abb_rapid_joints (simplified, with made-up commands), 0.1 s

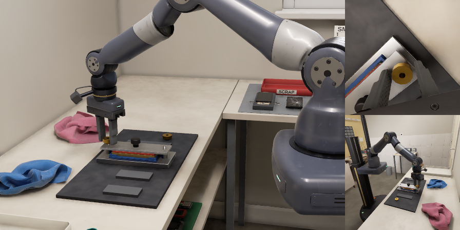R joints 26 70 49 0 60 -79, 607 -270 70, 0 0 -100, 79 -61 0, 38. Torso joints 539. Base. Camera 323 979 557, 7 -95 -32, -100 -7 -2
MoveAbsJ [26.3,70.1,49.5,0.2,60.5,-78.9], v10, fine, tool0;
g_MoveTo 38.1;
Set_torso [538.8];
Set_base [0.0,0.0,0.0];

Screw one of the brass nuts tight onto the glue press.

MoveAbsJ [26.3,69.9,49.9,-0.1,59.9,-108.3], v20, fine, tool0;
Set_base [-0.1,0.0,0.0];
